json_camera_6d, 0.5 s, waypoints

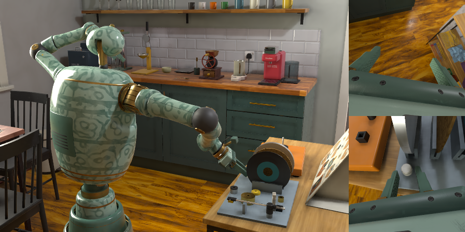R 301 236 1668, 77 63 8, -12 27 -96, 36. L -305 -314 2138, 59 60 54, 52 23 -82, 110. Base. Camera 724, -1 -96 -28
{"right": {"position": [0.301, 0.236, 1.668], "rotation": [0.623, -0.729, -0.282, -0.116, 0.270, -0.956], "gripper": 0.036}, "left": {"position": [-0.305, -0.314, 2.138], "rotation": [0.618, -0.767, 0.172, 0.519, 0.233, -0.822], "gripper": 0.110}, "base": [0.000, 0.000, 0.000]}

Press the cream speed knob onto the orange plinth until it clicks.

{"right": {"position": [0.320, 0.241, 1.667], "rotation": [0.623, -0.730, -0.281, -0.114, 0.271, -0.956], "gripper": 0.036}, "left": {"position": [-0.305, -0.314, 2.138], "rotation": [0.617, -0.768, 0.172, 0.519, 0.234, -0.822], "gripper": 0.110}, "base": [0.000, 0.000, 0.000]}
